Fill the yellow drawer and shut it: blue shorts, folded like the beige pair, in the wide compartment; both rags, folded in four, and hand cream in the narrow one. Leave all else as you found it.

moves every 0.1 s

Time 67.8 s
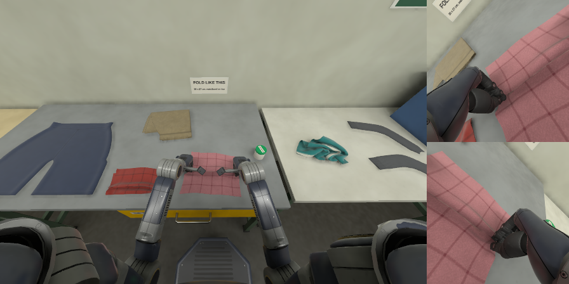C550 R532657334500600500499500600000t514536625i520549625m503551626r487547622l472549609e552633237 L475657337500600500488500401000t513452622i523454624m503451626r487453622l472451609e453633241 E500550

R500486499 L500486499
R499485499 L500486499
R500487499500501499500 L500487498500500501500i497509496
R501491499 L500490499
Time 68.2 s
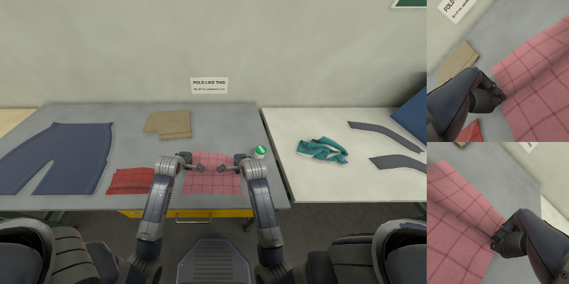C550 R533651334500600500499500600000t514536625i520549625m503551626r487547622l472549609e545633238 L475652337500600500488500401000t513452622i522454624m503451626r487453622l472451609e455633243 E500550

R500494499 L501493500t502505502i499496501m501499500r500496500l501497500
R500496499 Lt503505502
L500498499m501500499
Lt503501501i500499501
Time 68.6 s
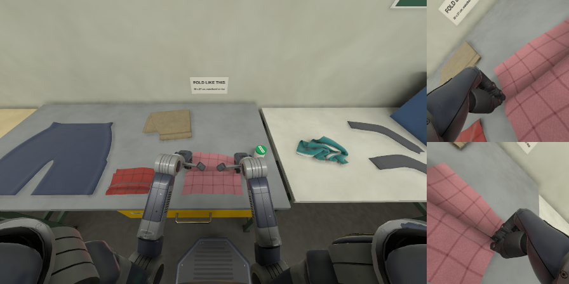C550 R533650334501600500500500600000t514536625i520549625m503551626r487547622l472549609e543632239 L475650337500600500488500401000t512454623i521452625m503449626r487449622l473448609e456633244 E500550

Lt503502501i500498501
Lt502503500i501498500m500501499
Lt502503500
R500500499 Lt502502500
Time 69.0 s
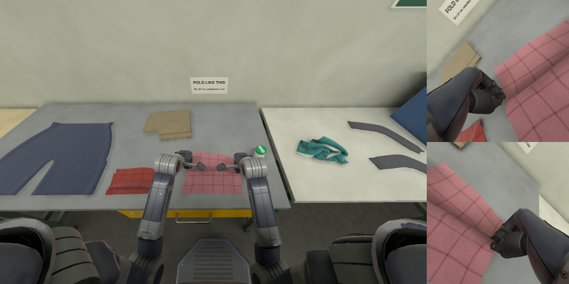C550 R533650334501600500500500600000t514536625i520549625m503551626r487547622l472549609e543632239 L475650337500600500488500401000t512453622i522451625m503448626r487449622l473448609e456633244 E500550

Lt501501500
hold
R500500499 Lm500501500
Lt501502500i501499501
hold
Rt503522492i500489496m501494497r500501500l500501501 L501500499t500503500i501499501m499500500l500499500
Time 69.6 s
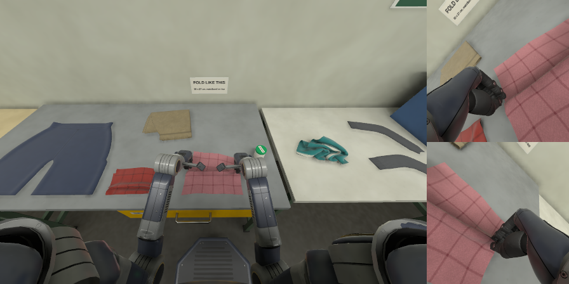C550 R533650334501600500500500600000t514536625i520550625m503551626r487547622l472549609e543632239 L475650337500600500488500401000t513454621i523450626m503449626r487449622l473448609e456633244 E500550

R500501498t502514495i501496498m501499498r500504500l500504501 L501501498t500506501i500496501m499497500r500497500l500497500
R500501498501500500500t501502498i501508501m501506499r501507499l500511501 L501501498t500513502i501491501m499491501r500492500l500494500
R500502498t500498499i501511501m501508500r500511500l500511500 L502502498t500513502i500493500m500490501l500494500
R500502498501500501500i500511500m500508500l500509500 L502503498501500500500t500510501i501489501m501492500r500493500l500493500
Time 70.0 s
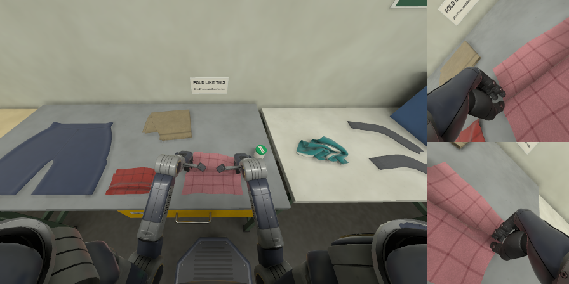C550 R532651334501600500500500600003t515537624i521554627m504556625r488554621l472558610e546633238 L475651337500600500488500401007t513465623i523445627m502441627r487443622l473442609e455633244 E500550

R500503499501500501500t500493500i500511498m500507500r500509501l501506499 L502503498t501506500i500489500m501495499r500494500l500493500
R500503499i500507499m500505500r500506500l501505500 L502502498t501505500i499491499m501495499r500494500l500492500
R500503498501500500500t500493500i500506500m500506500r500507500l500506500 L502502498501499499500t501505501i498494499m501495500r500494500l500493500
R500502498t500493500i500505500m500507500r500507500l500507500 L502502498t501506501i499494499m501494500r500493500l500492500
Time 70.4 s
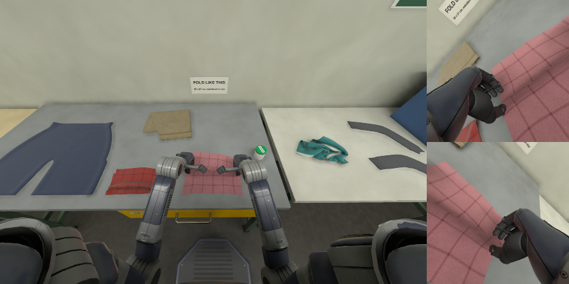C550 R533652333500600502500498600021t515529624i521565625m504565625r487565622l472567610e551633237 L476652337500600501489501401025t514473624i522433626m504433626r487434622l473432609e454633242 E500550

R500502498501500500500t500494500i500505500m500506500r500506500l500506500 L502502498501500500500i499496500
R499503498t500493500i500506500m500506500r500507500l500507500 L502503498t501506500i500494500m500494500r500493500l500493500
R500503498501499500500i500505500m500505500 L502503498501500500500i499496499m500496499
R500502498t501493500i500506500m500506500r500506500l500506500 L502502498t501506500i499495499m500494499r500494500l500494500
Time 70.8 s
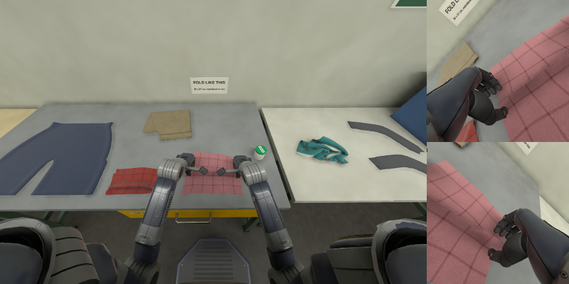C550 R532653333500600503499497600035t514522624i521571625m504572625r487572622l472574610e556633237 L477653336500600502489502401036t515478624i522427626m504428626r487427622l473425609e452633241 E500550

R500502498501500501500 L502502498501500500500i499497500
R499502498t500496500i500504500m500504500r500504500l500504500 L502502498t500504500i500496500m500496500r500496500l500497500
R500502498
Ll500499500
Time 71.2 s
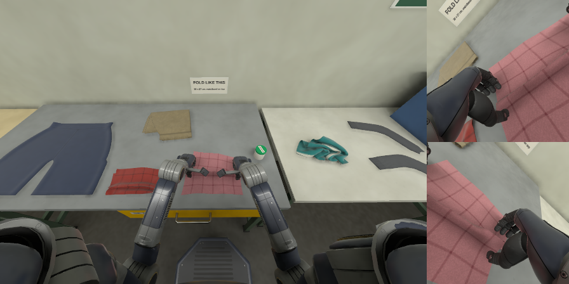C550 R532654333499600504499496600045t515517624i521577625m504577625r487577622l472579610e560633237 L478654336500600503489503401046t515483624i521423625m504423625r487422622l473421609e452633240 E500550

L500500499
hold
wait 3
R500501500500501500500t500501500i500499500m500499500r500499500l500499500 L500502499
R501503502500502499500t500502500i500498500m500497500r500498500l500498500 L501504500
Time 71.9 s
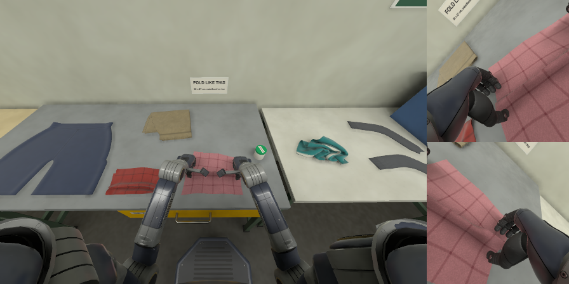C550 R532655333499600504500496600045t515517624i521577625m504577625r487577622l472579610e560633237 L478655336500600503489503401046t515484624i521422625m504423625r487422622l473420609e451633240 E500550

R501504503500503499500t500506500m500499500 L502504500
R501504502500503500500t500503500i500497500m500498500r500497500l500498500 L502504500
R501504502499503500500t500503500i500498500m500499500l500498500 L502504499500501500500
R501503502t501509499i500495500m500497500 L502503499
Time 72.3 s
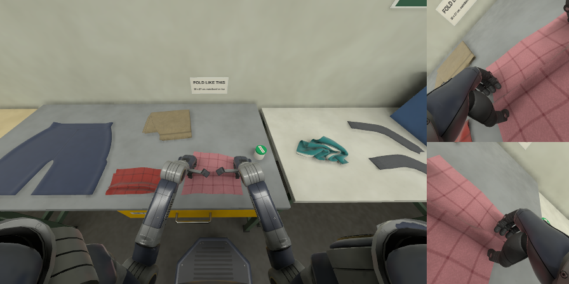C550 R533657335500600502504498600038t515522624i521573625m504575625r487574622l472576610e556633237 L479657336500600503488503401046t515484624i521422625m504423625r487422622l473420609e451633239 E500550

R500502501500501500500t500502500i500499500m500500501 L501502499
Rt500497500m500499500
Ri500502500
hold
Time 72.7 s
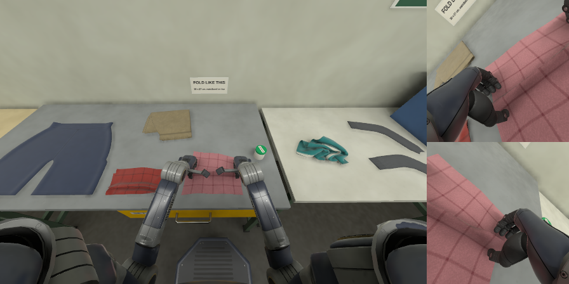C550 R533657335500600503505497600037t515521624i521573625m504573625r487574622l472576610e555633237 L479657336500600503488503401046t515484624i521422625m504423625r487422622l473420609e451633239 E500550

hold
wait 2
R500501499 L500501499
R500503499 L500503499
R499505499 L500505499
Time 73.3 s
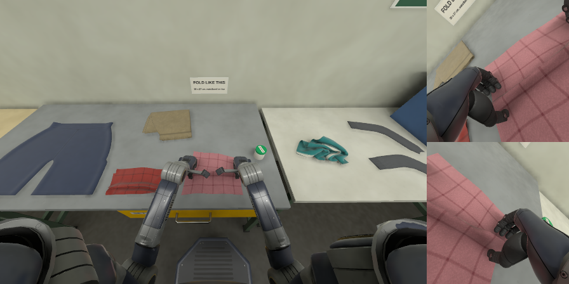C550 R533658335500600503505497600038t515520624i521573625m504573625r487574622l472576610e555633237 L479658336500600503488503401046t515484624i521422625m504423625r487422622l473420609e451633239 E500550

R500506499 L500506500
R500507499 L499507500
Rt500499501 L499506500
R500505500 L499505500t501500501
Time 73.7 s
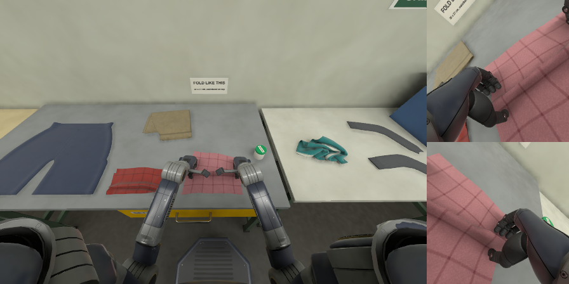C549 R533658335500600503505497600036t514522624i521573625m504573625r487574622l472576610e556633238 L479658337500600503488503401046t514484624i521422625m504423625r487422622l473420609e451633241 E500550

Lt502500501
R500504501t501494501i500503500m500503500r500503500l500503500 L499504499t502502501i500499500m500498500r500498500l500498500
Rt501493501
Rt501492501r500502500 L499504499
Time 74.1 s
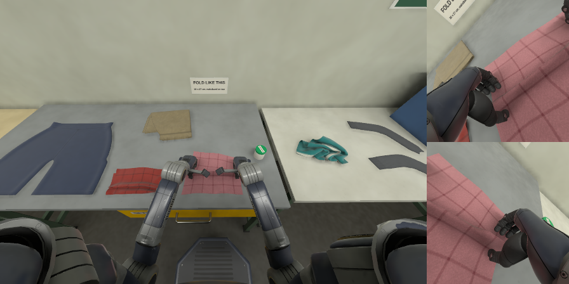C549 R533658335500600503505497600040t514521624i521576625m504576625r487576622l472579610e555633238 L479658337500600502488503401048t515484624i521422625m504421625r487420622l472419609e451633240 E500550

Rt502492501 L500503499t502503500
Rt502489501i500503500m500503500r500503500l500503500 Lt502505500i500498500m500498500r500498500l500498500
R500503500t502488501
Rt502487500 Lt502505500
R500504499t501490500 L500504498
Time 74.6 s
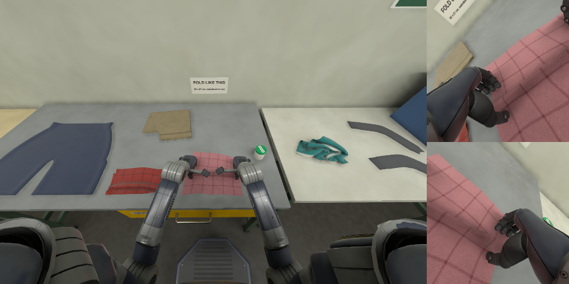C549 R533658335500600503505497600050t515514625i521579625m504579625r487579622l472581610e554633237 L479658337500600503488503401052t515486624i521420625m504419625r487419622l472417609e451633240 E500550

Rt501489500i500503500m500503500r500503500l501503500 Lt502507500i500498500m500498500r500498500l500498500
L500503498t502507501
Lt502507501
Rt500495500 Lt501506501
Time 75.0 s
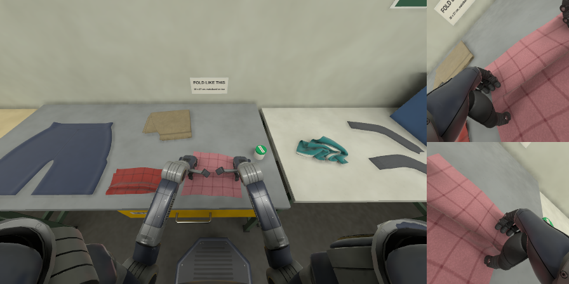C549 R533658335500600502505498600059t516507625i521581625m504582625r487582622l473584610e554633238 L479658337500600503488503401057t516490625i521418625m504417625r487417622l472415609e451633240 E500550

Rt500494499i500503500m500503500r500503500l500502500 L499504498t501507500i500497500m500498500r500498500l500498500
R501504500
Rt500493499i500505500m500505500r500505500l500502500 Lt501508499i500496500m500497500r500497500l501499500
Rl500503500 L499503498l500498500
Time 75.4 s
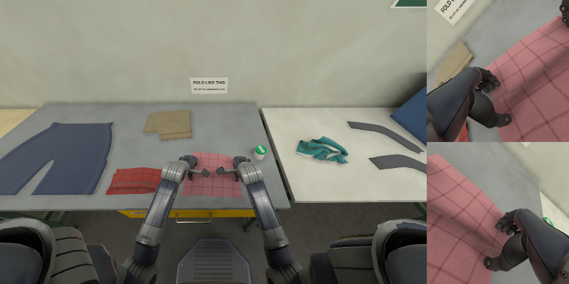C549 R533658335500600502505498600065t516505624i521584625m504584625r487584622l473586610e554633237 L479658337500600503488503401062t516493625i521416625m504416625r487415622l472413609e451633240 E500550

R500503500t499492500i500505500m500505500r500505500l500503499 Lt500507499i500497500m500497500r500497500l501499500
Rt499494500l500504499 L500503498t500505500l500499500
Rt499493500i500505500m500505500r500505500l500506498 Lt499505500i500497500m500496500r500497500l500497499
R501504500
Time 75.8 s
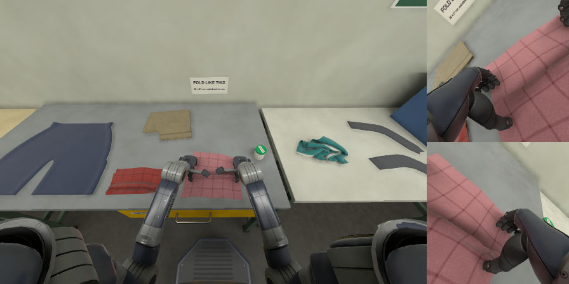C549 R533658335500600502505498600076t515498624i521589625m504589625r487590622l473589609e554633237 L479658336500600502488503401071t516499624i521412625m504413625r487412622l473411609e451633240 E500550

Rt500497500 L499504499t500502500
Rt500499500 Lt500500501
Rt500498500i500503500m500503500r500503500l500502499 Lt500501500i500498500m500498500r500498500l500498499
hold
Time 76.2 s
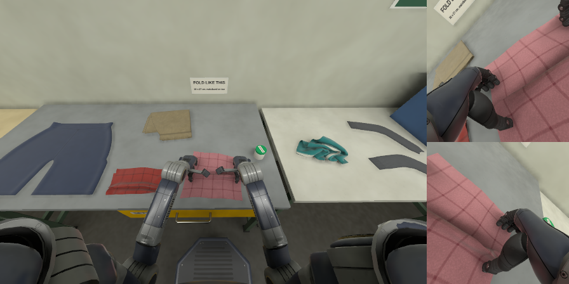C549 R533658336500600502505498600082t515496624i521593625m504593625r487593622l473595607e553633238 L479658337500600502488502401076t515501624i521410625m504410625r487410622l472408608e451633240 E500550

Rt500496500i500505500m500505500r500505500l500504498 L499504498t500502500i500497500m500497500r500496500l500498499
R500504500 L499503498l500498500
Rl499504498
Lt499500500
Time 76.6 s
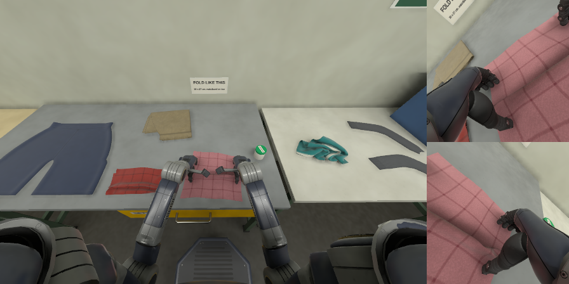C549 R533658336500600502505498600090t514493624i521598625m504597625r487598622l473596607e552633238 L479658337500600502488502401079t515502624i521407625m504407625r487406622l472405607e451633240 E500550

R501503499t501497499i500503500m500504500r500503500l499505498 Lt499502500i500498500m500498500r500498500l500498499
R501503500 L500504498
hold
Rt501499500 Lt500501500l500500501
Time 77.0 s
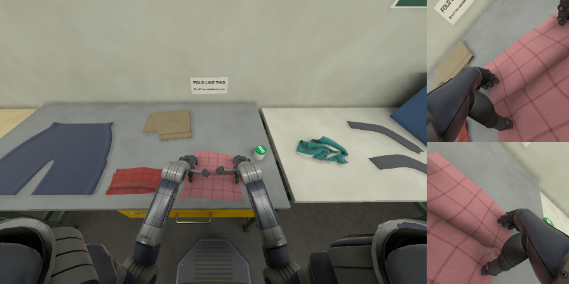C549 R533659336500600502505498600095t515490623i521601625m504600625r487601622l472600605e552633238 L479658337500600502488502401082t514502625i521406625m504405625r487405622l472404606e451633240 E500550

R500503499t501497499i500502500m500504500r500503500l500503498 Lt501502500i500498500m500498500r500498500l500499500
Rm500505500
R500504500t501498499
R500503500t501500500m501503501
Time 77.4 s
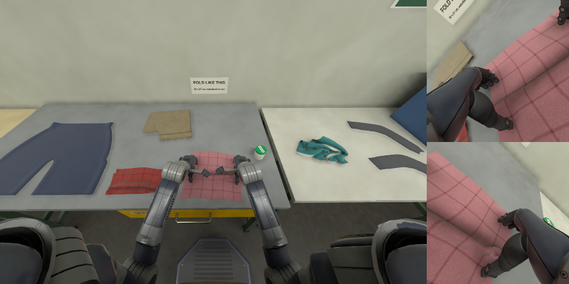C549 R533659336500600503505497600096t515488622i521603625m504604625r487603622l473599605e553633238 L479658337500600502488502401085t514503625i521404625m503404625r487403622l472403606e451633240 E500550

Rt501503501
Rt502504501
R500504499t502506502m500499500
hold
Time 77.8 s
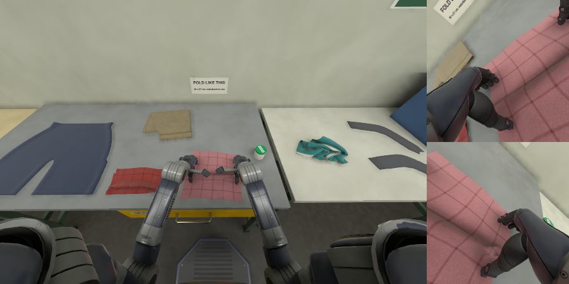C549 R533659336500600503505497600096t515489623i521603625m504606626r487604622l473599605e553633238 L479658337500600502488502401085t514503625i521404625m503404625r487403622l472403606e451633240 E500550

R500503500t502503501i500503499m500501500r500503500l499505497 L499505499t501504499i500498500m501498500r501498500l500498499
hold
L499504498t502503499
hold
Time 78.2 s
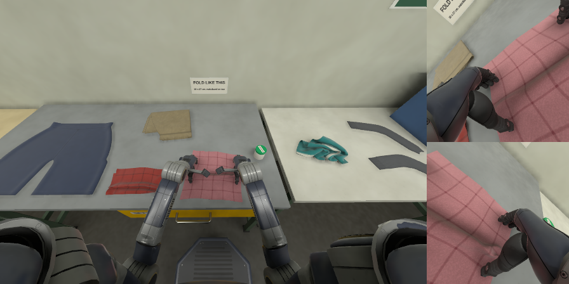C549 R533659336500600503505497600096t515489623i521606624m504607625r487607622l473601604e553633238 L479659337500600502488502401089t515506624i522402625m504402625r488401622l472402606e451633240 E500550

R500504500m499501500
hold
R500503500 L499504499t501500501m499500501
hold
Rm500499500
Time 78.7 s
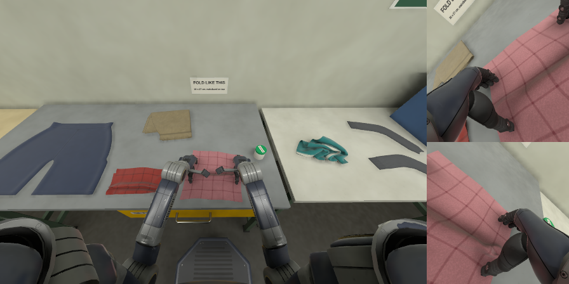C549 R533659336500600502505498600096t515490623i521606624m504608625r487607622l473601604e552633238 L479659337500600503488503401090t515506624i522402625m504402625r488401622l472402606e451633240 E500550

Lt501499500
Lt501499500
R500504501
Rm500499500
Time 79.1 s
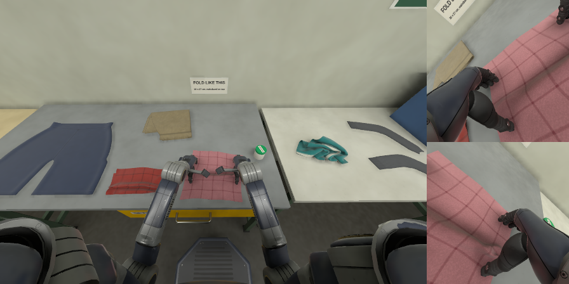C549 R533659336500600502505498600096t515490623i521606624m504607625r487607622l472601604e552633238 L479659337500600503488503401089t515506624i522402625m504402626r488401622l472402606e451633240 E500550

R500503500
Lt501498501
Rm500498500
hold
Lm500500499
Lt500498500
hold
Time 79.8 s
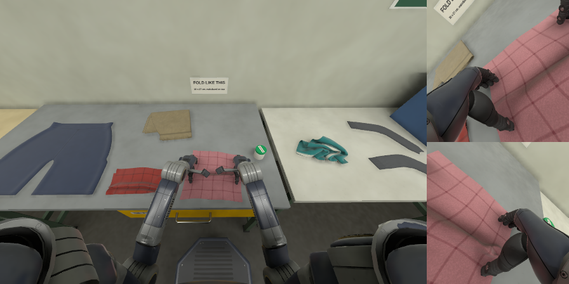C549 R533659336500600502505498600096t515490623i521606624m504606625r487607622l472602604e552633238 L479658337500600502488502401089t515506624i522402625m504402625r488401622l472402606e451633240 E500550

L500504499
R500504501 Lt500497500
Rm500500501 Lm500500501
R500503500t502502500 L499504499t501497501
hold
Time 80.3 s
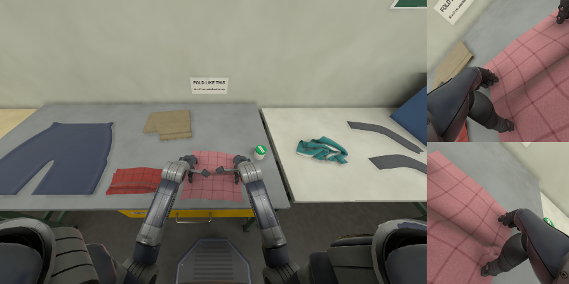C549 R533659336500600502505498600096t515490623i521606624m504606625r487607622l472602604e552633238 L479659337500600502488502401089t515506624i522402625m504401625r488401622l472402606e451633240 E500550

Lt501496501m501501500
hold
Rt501502500
Lt500496501
R500504501
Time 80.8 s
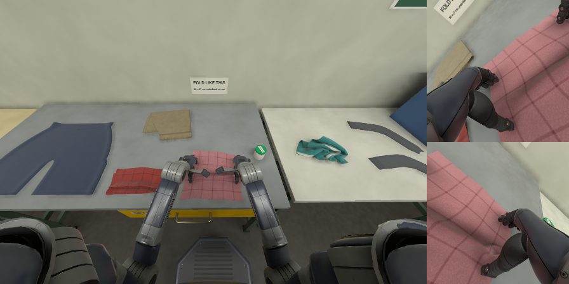C549 R533659336500600503505497600096t516490622i521606624m504606626r487607622l472602604e553633238 L479659337500600502488502401089t515505624i522402625m504402625r488401622l472402606e451633240 E500550

Rt500502501
hold
Lt500496501
hold
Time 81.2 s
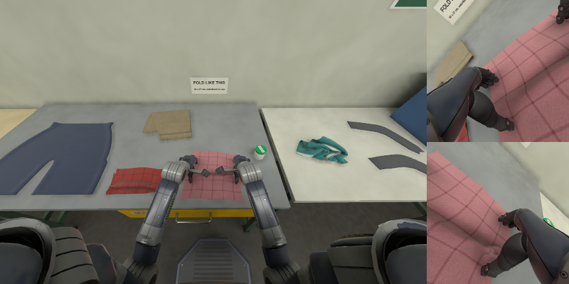C549 R533659337500600503505497600096t516490623i521606624m504606626r487607622l472602603e552633238 L479658337500600502488502401088t515505625i522402625m504402625r488401622l472402606e451633240 E500550

Rt500502500m501501500
Lm499500501
R501503500
Rm500500499
R500504500
L499504499t500495500
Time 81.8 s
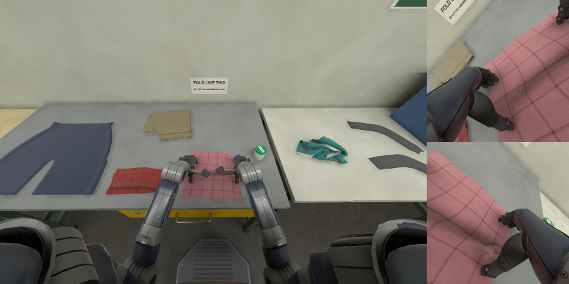C549 R533659336500600503505497600096t516490622i521606624m504607625r487607622l472602603e552633238 L479658337500600503488503401088t515505625i522402625m504402626r488401622l472402606e451633240 E500550

hold
Rm500500501 Lm500500499
R501503500 Lt500496501
hold
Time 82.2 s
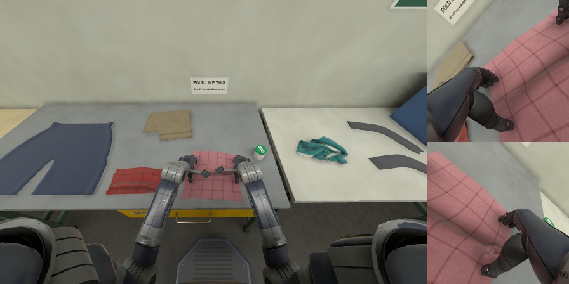C549 R533659336500600502505498600096t516491622i521606624m504607625r487607622l472603603e552633238 L479658337500600503488503401088t515504624i522402625m504402625r488401622l472402606e451633240 E500550

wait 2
L500505499
hold
Rm499499500 L499504499
Rt499501500
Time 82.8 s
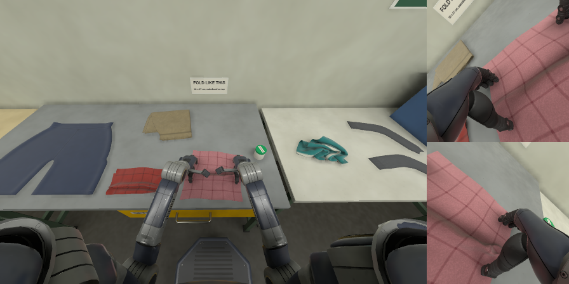C549 R533659336500600503505497600096t516490622i521606624m504606625r487607622l472603603e553633238 L479659337500600502488502401088t515504624i522402625m504401625r488401622l472402606e451633240 E500550

Lt501497501
Lm500500501
hold
Rt500502500
hold
hold
Lt501498500
Rm500499501 Lm500500499
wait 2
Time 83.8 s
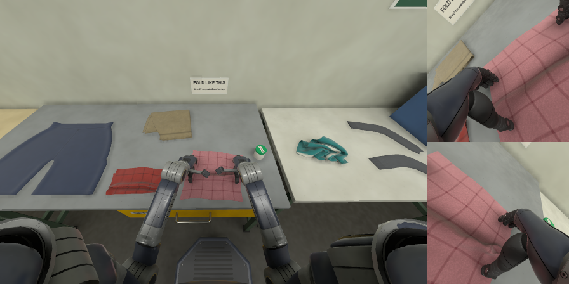C549 R533659336500600503505497600096t515491622i521606624m504607625r487607622l472603603e553633238 L479658337500600502488502401088t515504624i521402625m504402625r488401622l472402606e451633240 E500550

hold
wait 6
Lt500498500
Lt500499501
hold
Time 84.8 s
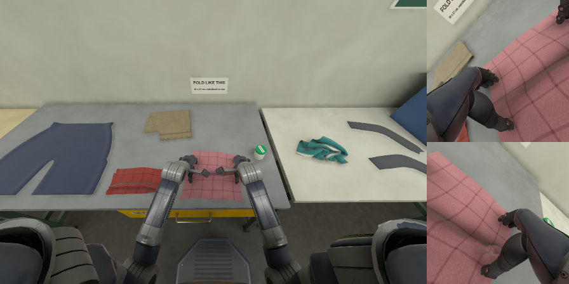C549 R533659336500600503505497600096t515491622i521606624m504606626r487607622l472603603e553633238 L479658337500600502488502401088t515504625i522402625m504401625r488401622l472402606e451633240 E500550

Rm500499500
hold
L499505499
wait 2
Lt501499499
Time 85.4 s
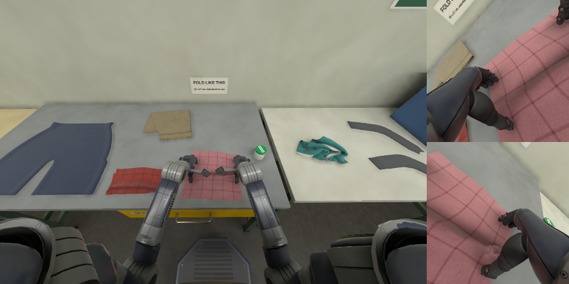C549 R533659336500600503505497600096t516491622i521606624m504606625r487607622l472603603e553633238 L479658337500600502488502401088t515504625i522402625m504401625r488401622l472402606e451633240 E500550

Rm500500499 L499505499501500500500
hold
Rm500499500
Rm500500501 Lm500500501
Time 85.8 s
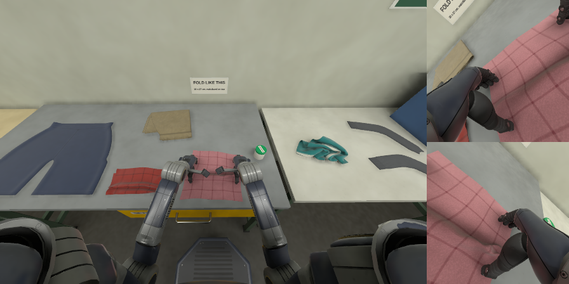C549 R533659336500600502505498600096t516491622i521606624m504606624r487607622l472603603e553633238 L479659337501600502488502401089t515505624i522402625m504402625r488401622l472402606e451633240 E500550

Lt500498501
hold
hold
Lt500498501
hold
